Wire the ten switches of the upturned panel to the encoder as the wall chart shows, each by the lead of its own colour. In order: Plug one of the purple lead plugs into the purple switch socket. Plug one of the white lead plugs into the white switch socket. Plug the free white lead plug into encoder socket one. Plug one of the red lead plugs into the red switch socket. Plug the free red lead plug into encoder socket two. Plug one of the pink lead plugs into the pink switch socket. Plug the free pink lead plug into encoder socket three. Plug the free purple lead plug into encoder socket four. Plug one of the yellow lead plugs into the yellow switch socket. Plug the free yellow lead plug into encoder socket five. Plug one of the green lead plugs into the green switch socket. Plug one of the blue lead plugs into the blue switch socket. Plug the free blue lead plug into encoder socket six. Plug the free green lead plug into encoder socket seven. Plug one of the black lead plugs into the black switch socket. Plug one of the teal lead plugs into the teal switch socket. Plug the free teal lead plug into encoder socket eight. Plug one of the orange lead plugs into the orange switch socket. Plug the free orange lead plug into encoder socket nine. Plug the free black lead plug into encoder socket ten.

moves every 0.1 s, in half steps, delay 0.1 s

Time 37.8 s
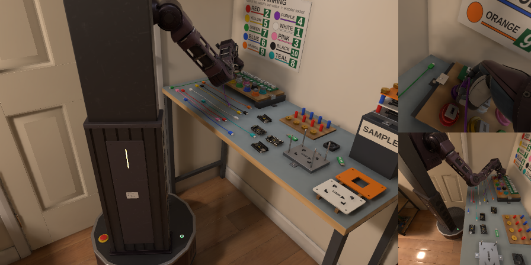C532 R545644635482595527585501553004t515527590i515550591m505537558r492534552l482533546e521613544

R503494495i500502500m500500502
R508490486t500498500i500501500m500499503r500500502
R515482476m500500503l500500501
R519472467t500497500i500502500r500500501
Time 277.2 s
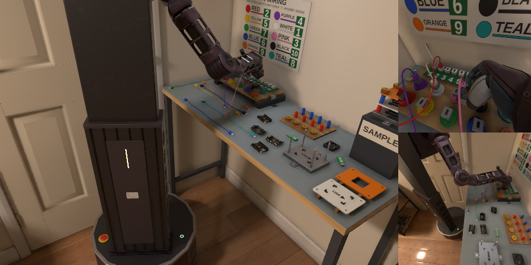C532 R563639607466578553585501552002t515528590i515548592m505538553r492536547l482535543e519594517

Rt500507497i502492496
hold
hold
Ri499492495
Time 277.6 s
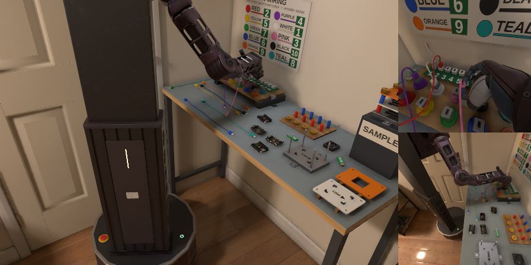C532 R563639607466578553585501552002t514528590i517548592m505538552r492536547l481535542e519595517

hold
hold
hold
hold
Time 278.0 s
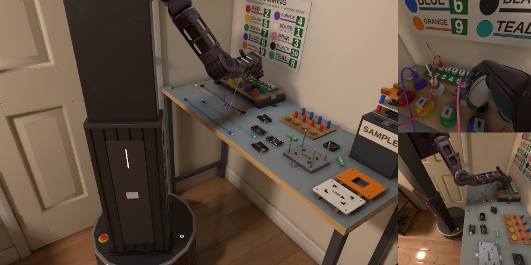C532 R563639607467578553585501552003t514527590i515548592m505538552r492536547l481535542e519595517

hold
hold
hold
hold
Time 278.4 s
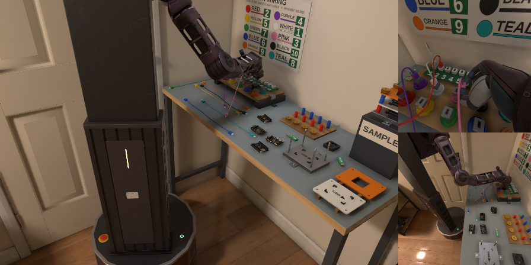C532 R563639607467578553585501552003t514527590i515548592m505538552r492536547l481535542e519595517

hold
R497504505496504502500
R495508507492508504500
R492506511491510506500
R490502515492508504500
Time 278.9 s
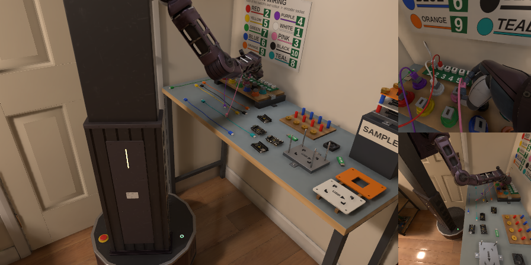C532 R563640607467579552587504550003t514527590i515548592m505538552r492536547l481535542e518595518

R491500516
R492500511
hold
hold
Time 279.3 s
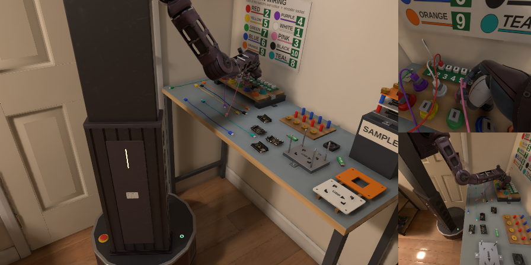C532 R562641610467580551588507546003t514527590i515548592m505538552r492536547l481535542e517597521

hold
R498500503508496499500
R498500503517494497500t502508496m500500501l500500501
R497502500516496499500
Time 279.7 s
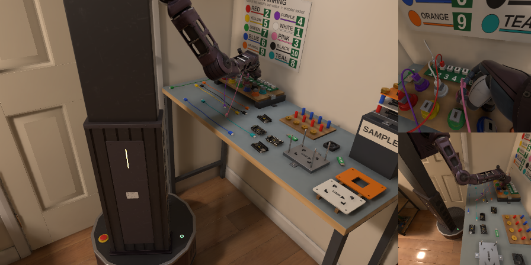C532 R561641610466578553587505548003t514527590i515548592m505538552r492536547l481535542e517597521

R498504499
R497506500500498500500
R498506503498496499500
R498506503498492499500t501511495i502491495
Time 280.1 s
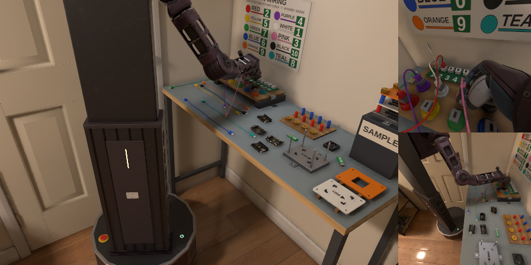C532 R561641610466575556587502550003t515527590i515548591m505538553r492536547l481535543e517596520

R498506503497488498500t501512495i502490494
R498506503495486497500t501514493i503488492
R498508503495490497500t501516492i503486491
R496508502495496497500t501518491i503485490
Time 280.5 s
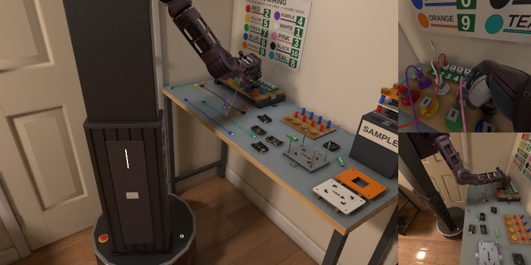C532 R561642610463577552583502556003t516527590i515548591m505538553r492536547l481535543e520594521

R496508502495500497500t501518490
R496508502497502498500i504484489e503498500
hold
hold
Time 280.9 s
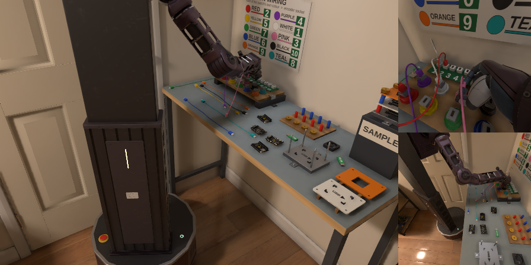C532 R561642610465579551583501556003t516527590i516548591m505538553r492536547l481535543e521594521

hold
R496508502500500500500t501523485i505480484
Rt501525484i505479483
R496508502493496495500
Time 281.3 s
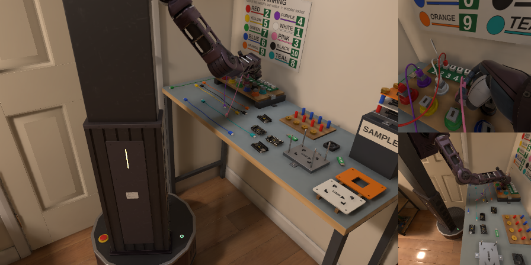C532 R561642610465578551583500556003t517527590i515548591m505538553r492536547l481535543e521594520

R495510504487492491500
R495510507485490490500
R497510505489490495500
R496510502502496504500
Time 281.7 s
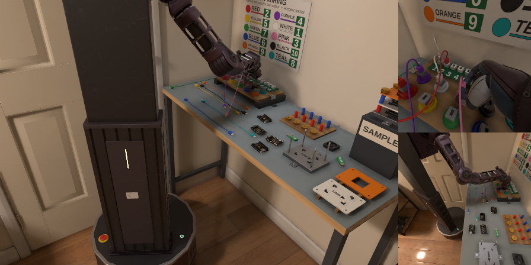C532 R561642610467583544580500560003t516527590i516548591m505538553r492536547l481535543e522593521

R498510499515502510500
R498512499518510513500
R498512499513514509500
R496510502502510504500
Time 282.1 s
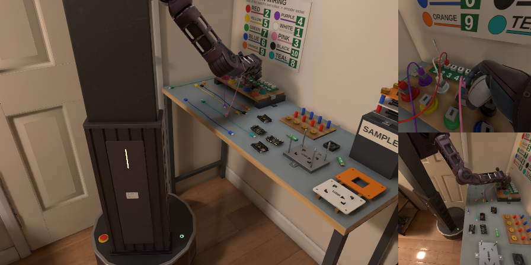C532 R561642610463577552581500558003t516527590i516548591m505538553r492536547l481535543e522593521

R497510505494502498500
R497510505492498497500
hold
hold
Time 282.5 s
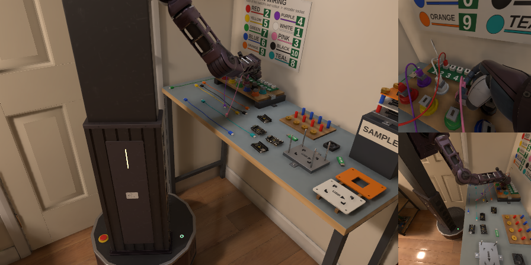C532 R561642610465578551583500556003t516527590i516548591m505538553r492536547l481535543e521594521

R498510503500498500500
hold
R497508505492494497500
R497510505486490492500
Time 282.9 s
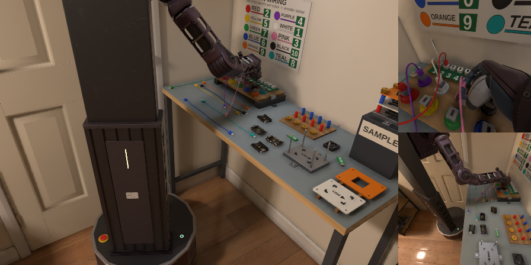C532 R561642610464578551582500557003t516527590i516548591m505538553r492536547l481535543e521593521

R495510507486488492500
R497510505489490495500
R498512503502494504500
R497512500515502510500
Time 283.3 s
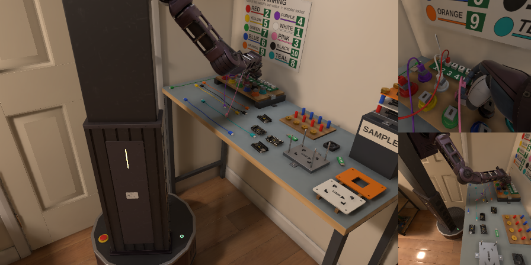C532 R561642610464583543578501563003t517527590i516548591m505538553r492536547l481535543e524592522

R498514499518510513500
R498512499513514509500
R496508502503510502500
R495506504493502495500
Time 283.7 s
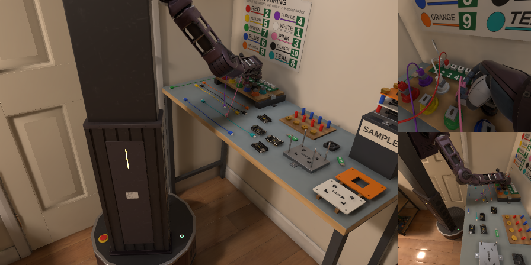C532 R561643610462575554582500558003t516527590i516548591m505538553r492536547l481535543e521593521

hold
hold
hold
R498502503t500514492i502487492
R499500502500500500500t500499500i500499500
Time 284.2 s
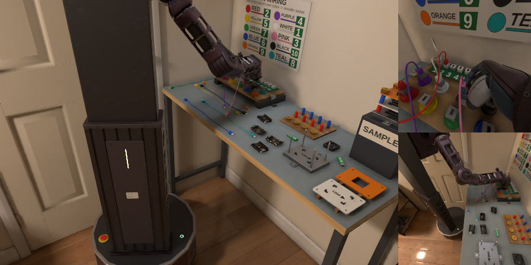C532 R561643610464578551582500558003t516527590i516548591m505538553r492536547l481535543e521593521

R499498502t500498500i500502500
Rt500496500i499504500
hold
hold
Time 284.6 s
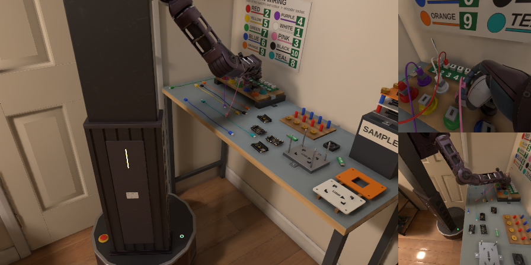C532 R561643610463578551582500558006t516525591i516550592m505538553r492536547l481535543e521593520

R502496494t500501500i500502500m500499502r500500501l500500501
R506490487t499500500i499503500m500500505r500498505l501498504
R515480476t499501500m500500505r500499504l500499503
R519472469501500498500t499498500i499503500m500500505r500498504l501498504
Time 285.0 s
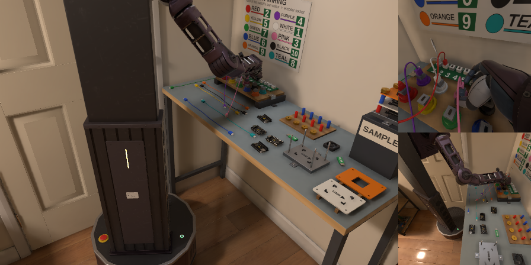C532 R562642609464578551582500558009t516524590i515553592m505537555r492536548l481535544e522593519

R518464464506506492500t499499500m500500504r500499504l500500502
R515458464512512484500m500499504r500499504
R511458464517520473500r500500503l500500501
R508464464521526466500l501499502
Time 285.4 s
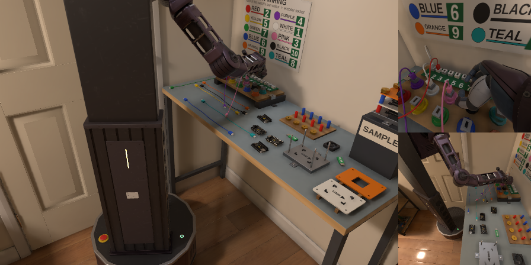C532 R566636602470578556584493555011t515523590i514556592m505537561r492533554l482534548e521591512

R502474462524534466500
R497482463523538467500
R492492463515544472500l500500501
R489500460505548479500
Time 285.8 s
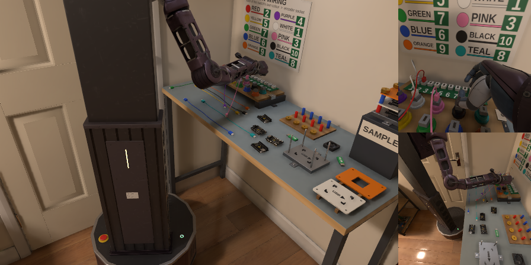C532 R569629595501572570588467533011t515523590i514556592m505536562r492534555l482533549e503601507

R486510461493550490500
R484516464483550500500e383528603
R483520466474548509500e408514602
R484518467468546514500
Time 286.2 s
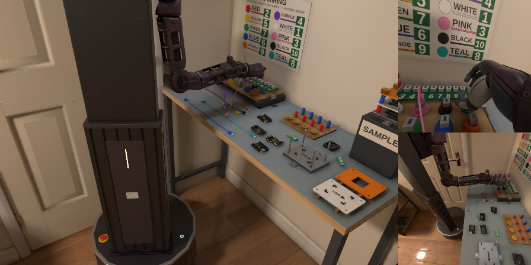C532 R568630586529572563591459504011t515523590i514556592m505536562r492534555l482533550e477610522

R483518468464542516500
R481518472463540518500
R480518473462538519500
R480518473463538521500
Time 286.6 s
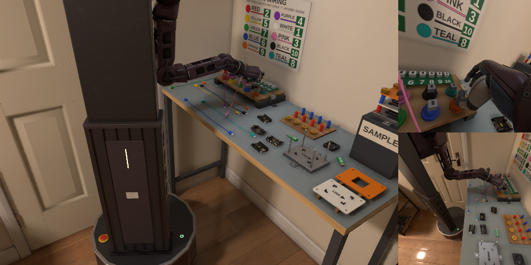C532 R565634578536587535593467485011t515523590i514556592m505536562r492534555l482533550e464610542

R478518472462538522500
R475520470464536523500
R471520468464536523500
R467522464465536525500
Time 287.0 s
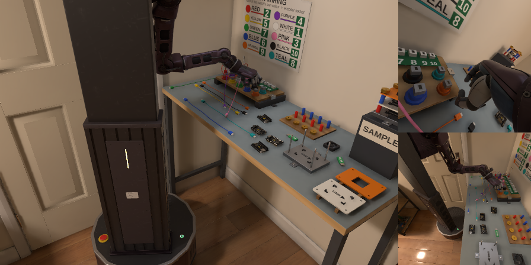C532 R561639571527596504592475469011t515523590i514556592m505536562r492534555l482533550e461604560

R460522459466536527500
R455524453469538530500
R443524445475538532500
R432526440481536533500e502486526
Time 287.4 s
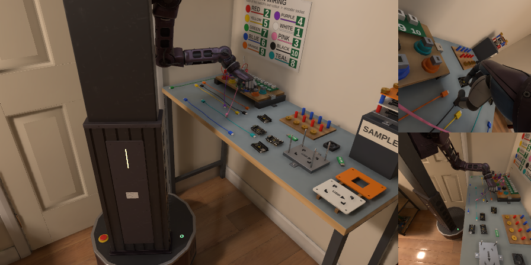C532 R553643561507597477586482451011t515523590i514556592m505536562r492534555l482533550e463600568

R428526439487532532500e497476539
R430526446492526529500e499466550
R438526456497520525500e503466548
R448526463498516520500e507472539
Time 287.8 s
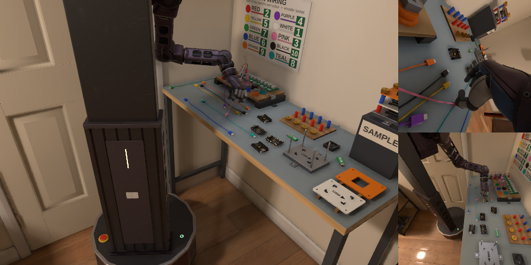C532 R539649549481593469575493435011t515523590i514556592m505536562r492534555l482533550e462596575

R462528473e509480526
R474528484e504486515
R486520492500500503500e503494507
hold
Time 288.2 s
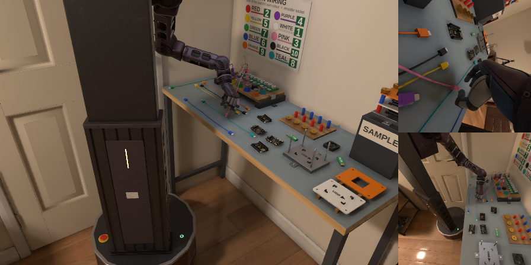C532 R531654543471591470571499429011t515523590i514556592m505536562r492534555l482533550e463592581

R497500500
hold
hold
R498512499498502499500e511496505
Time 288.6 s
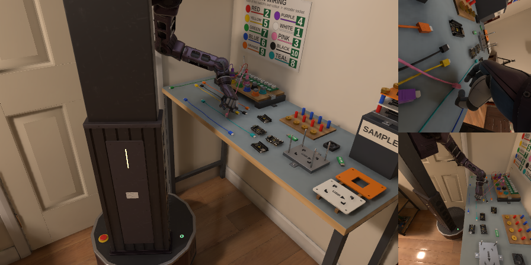C532 R530655542470591470571500429011t515523590i514556592m505536562r492534555l482533550e463592581

R500522497498504499500e519494511
R500524500e520494509
R500518500500502500500e514496508
R497510500e510494507
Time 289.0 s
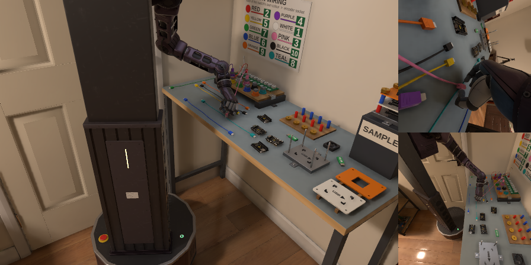C532 R530659542470590470570500428011t515523590i514556592m505536562r492534555l482533550e466591582

R498506499e509494509
hold
hold
hold
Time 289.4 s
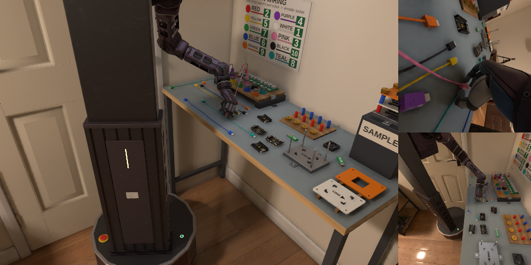C532 R530661542469590470569500428011t515523590i514556592m505536562r492534555l482533550e467590584

Rt500505500i501495500
hold
Ri500495500
Ri500495500
Rt500501500i500495500
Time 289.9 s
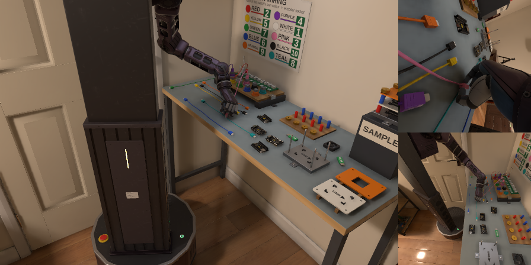C532 R530661542469590470569500428004t515527591i515551592m505536562r492534555l482533550e467590584

Rt500496500i501495500
Ri501495500
Rt500502499i500497498
Rt501511495i501492494m500500498r500500498l500500498
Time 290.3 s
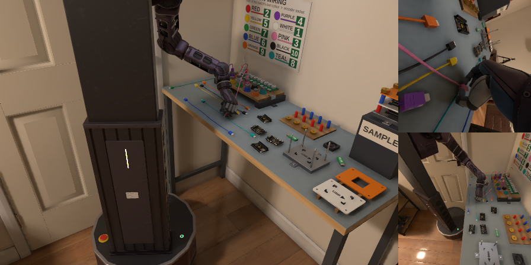C532 R530661542469590470569500428004t515524591i516546592m505536562r492534555l482533550e467590584

Rt502518491i503487490m500500497
Rt502518490i503485489r500500497l501500498
Ri504484489m500500497l501501498
Rt502518491m500500497r500500498
